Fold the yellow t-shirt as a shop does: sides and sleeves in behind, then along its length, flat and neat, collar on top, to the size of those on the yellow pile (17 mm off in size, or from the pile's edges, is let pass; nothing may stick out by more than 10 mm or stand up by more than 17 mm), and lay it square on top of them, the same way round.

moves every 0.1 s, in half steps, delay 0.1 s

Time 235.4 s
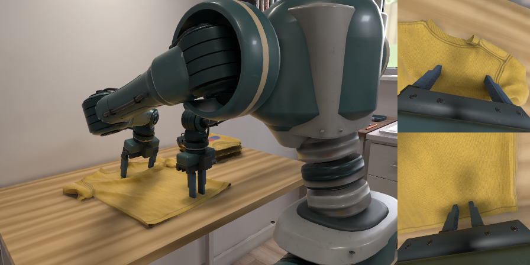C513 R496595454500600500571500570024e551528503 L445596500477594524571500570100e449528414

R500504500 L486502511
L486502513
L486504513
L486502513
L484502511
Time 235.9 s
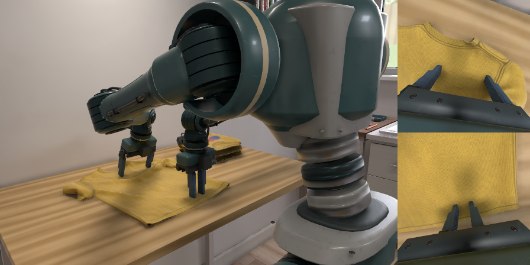C513 R496595454500600500571500570024e551528503 L442596503477594524571500570100e451527417

R500506500 L484502511
L486502513
L486502513
L488502512
L488502510
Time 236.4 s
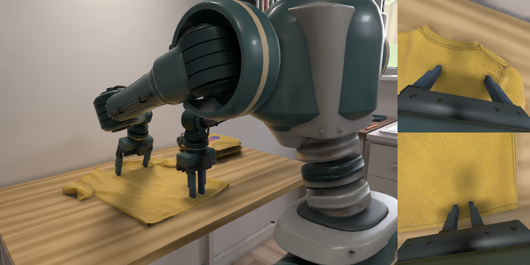C513 R496595454500600500571500570024e551528503 L438596506477594524571500570100e454527420

R500504500 L490502510
L491502508
L495504505
hold
hold
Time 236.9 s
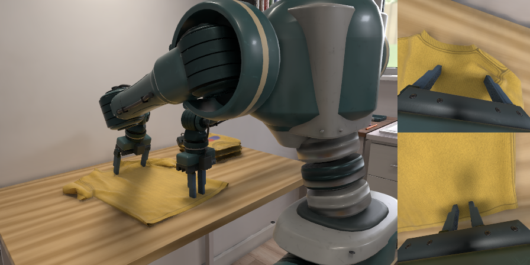C513 R496595454500600500571500570024e551528503 L437596507476594524571500570100e455527422

R500506500
hold
L496502503502498502500
L494502503
L493504505503498504500
L491502508503500506500
L489502508505500505500
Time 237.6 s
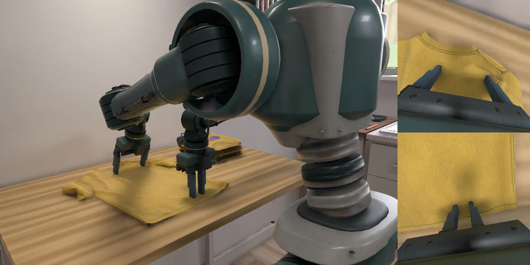C513 R496595454500600500571500570024e551528503 L436596508475593526571500571100e456527422

L489502508505500505500
L489502508505500505500
R500504500 L487502508505500505500
L487502508505500505500
L488502510503498506500
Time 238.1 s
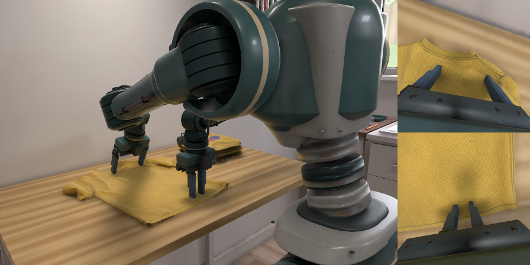C513 R496595454500600500571500570024e551528503 L433596510471591530571500570100e455527422

L490500510503498506500
R500506500 L488500510505500505500
L489500508505500505500
L489500508505500505500
L491502508
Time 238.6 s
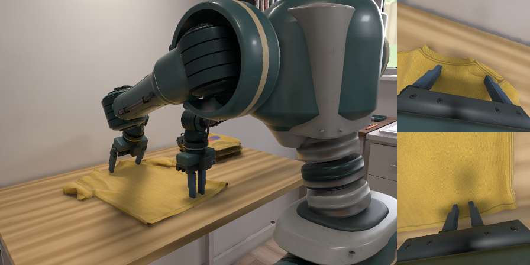C513 R495595454500600500571500570024e551528503 L431595512467589533571500571100e456527422

L493502505503500504500
hold
hold
hold
R500500500 L498496500500498500495
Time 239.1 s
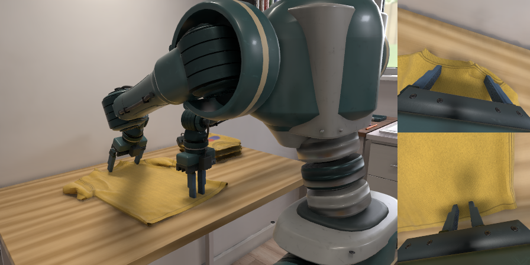C513 R495595454500600500571500570024e551528503 L430595513466587535571500570100e456527422

R500494500 L500490500
R500486500 L500480500500500500495
R500478500 L502472500
R502472502 L502466498500500500495
R502472502 L506468497
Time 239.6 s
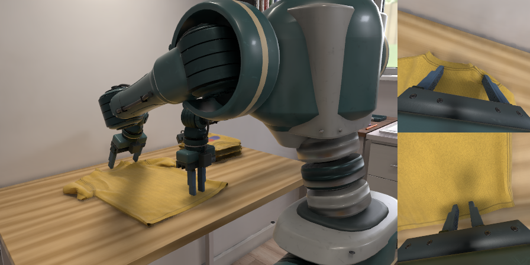C513 R496591454500600500571500570024e551526504 L430591513466587535571500571086e454525421

R503474504 L508470497498500498495
R505476505 L510472498498502498500
R512478510 L519474503498502498495
R517480513 L527476505497502496500
R521480516 L536476510495502497495
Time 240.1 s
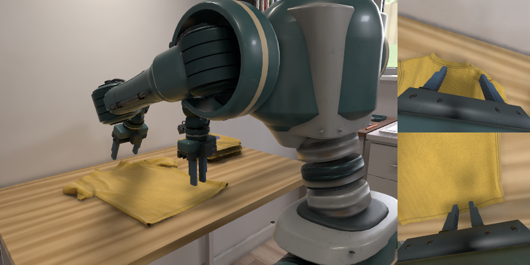C513 R497585455500600500571501570024e554523507 L433583513467588534571500570075e452522421

R524480520 L541476515495504497500
R529482523502502498500 L550478519497504496495
R533484526 L557482520498502498500
R538484530500500500500 L565482522498502498495e528486529
R543486533 L570484526495502497500e536484532
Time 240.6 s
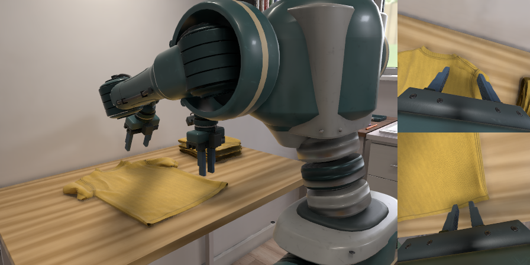C513 R505580461500600500572500570024e562520512 L445578517470590532573500568061e457519426

R540490531 L568486524497502496495e536490532
R536492528 L561492521498502498500e536492528
R529494523 L548494518498502498495
R521498516 L535496514
R512500508 L518498507500500500495
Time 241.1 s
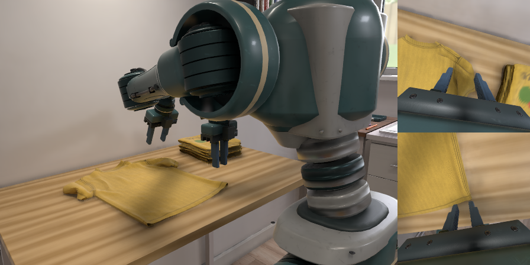C513 R514577469500600500571500570024e573518516 L461575523473591530574500567050e466517433

hold
L500500500500500500495
hold
L502500500500500500495
L500500500
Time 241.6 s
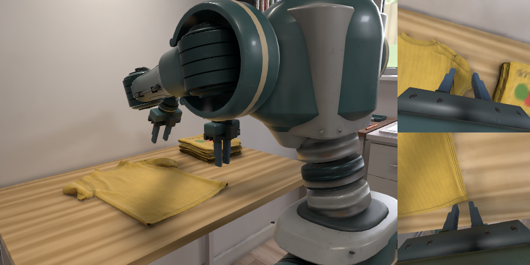C513 R515577469500600500571500570024e573518516 L462574524473591530574500567036e466517433

L500502500500502500495
L506502499500506498500
R500502502 L511502496498510498494
R500504502 L519504492496518499500
R501506504 L524508489496524499500
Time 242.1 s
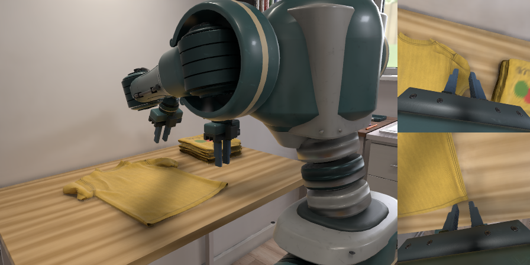C513 R515578469500600500571500570024e574518516 L464575523475592531578500563024e465518432

R503508504500498500500 L528512489495530497500
R503510504 L532514488493534497500
R503512504500498500500 L531516490493536497500
R503514504500498500500 L529518491493536497500
R502516502 L525518491493536497500
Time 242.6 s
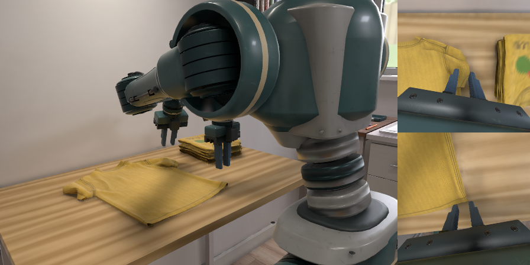C513 R515580470500600500570500571024e575519516 L471578520486594532593501538024e462520429

R500516502500498500500 L521520494493538497500
R500516502 L515520495493536497500
R500516502500498500500 L513522495493534497500
R502518502 L512522498496524499500
R502520500 L508526501498514498500
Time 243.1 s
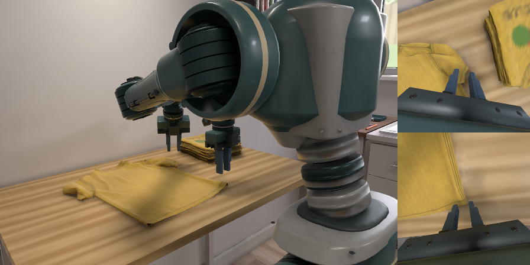C513 R516584471500600500569500572024e575521516 L476583519498596529600500507024e463523429

R502522500 L506528501498508498500
R500524500 L504530499498508500500
R500524500 L504528499498506500500
R500522500 L502526500498506500500
R500516500 L502520500
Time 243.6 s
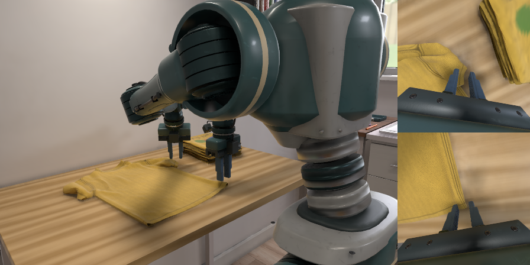C513 R516590471500600500569500572024e576524515 L478590519501596528600499499024e466526430

R500512500 L500516500500504500500
R500506500
hold
hold
R500500500 L500500500
R498504500 L500504500
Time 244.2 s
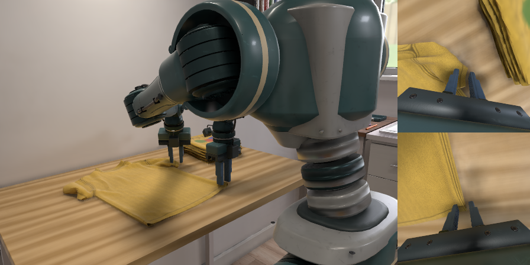C513 R516593471500600500569500572024e576525515 L478593519501596528600499497024e467527430

R496508501 L500508502
R496510501 L500510502
R496508503 L500508502
R498506502 L500508502
R500504500 L502506502
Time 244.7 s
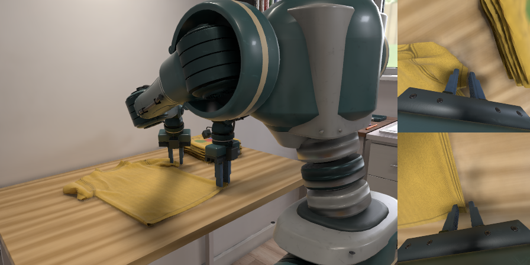C513 R515594471500600500569500572024e575526514 L478595519501596528600500497024e469528431

R500504500 L502506502
R500506500 L500504502
L500504502
R500504500 L500506502
hold
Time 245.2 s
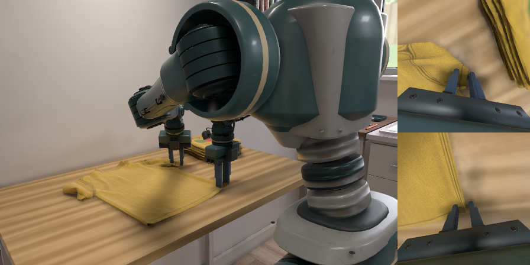C513 R515595471500600500569500572024e575526514 L478596519501596528600500497024e470528431

hold
hold
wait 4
R500502500500500500497 L500504500500500500497
L500504500500500500496
R500504502500500498497
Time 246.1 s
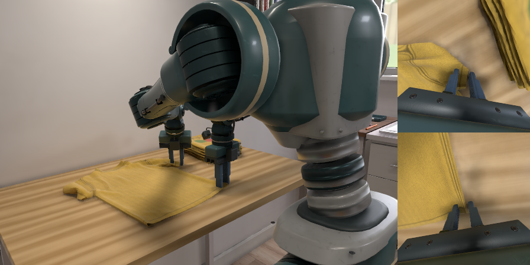C513 R515595471500600500569500572021e575526514 L478596520501596528600500497020e470528431

L500506500500500498497
R502502502502500500497
L500504500500500498497
R502504502500500500497
L500506500500500500497
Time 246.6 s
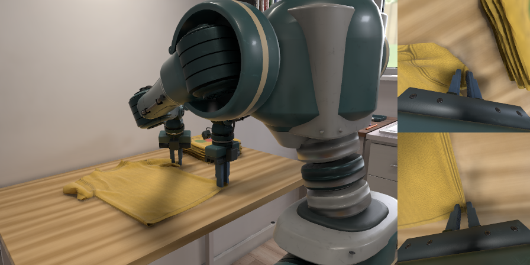C513 R515595471500600500569500572013e575526514 L478596520501596528600500497014e470528431

R500504502500500498497
L502506500500500500497
R500504502500500500497
L502506498500500498497
R502504500500500500497
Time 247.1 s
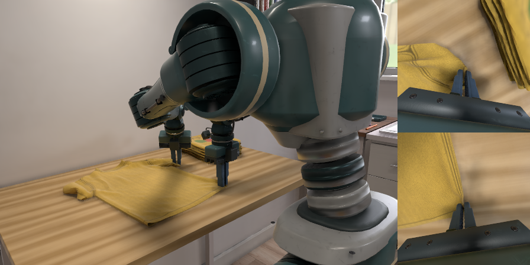C513 R515595471500600500569500573004e576526514 L478596520501596528600500497004e470528431

hold
L500506500
hold
hold
R500506502500500498508
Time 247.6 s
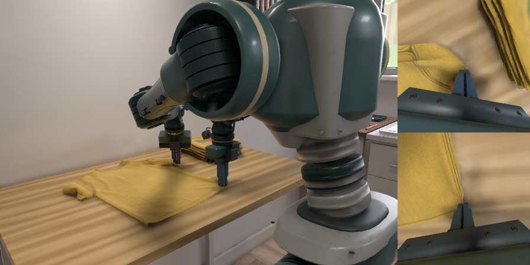C513 R515595471500600500569500573002e576526514 L478596520501596528600500497003e470528431

hold
R502504500
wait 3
L500504498
hold
L500506500
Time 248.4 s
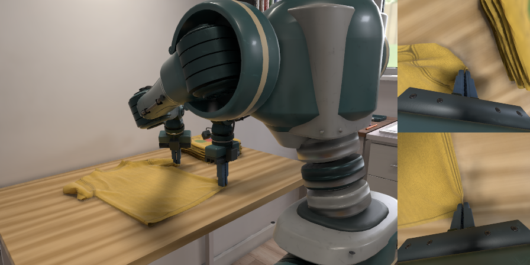C513 R515595471500600500569500573002e575526514 L478596520501596528600500497003e469528431

hold
R500504502
hold
hold
hold
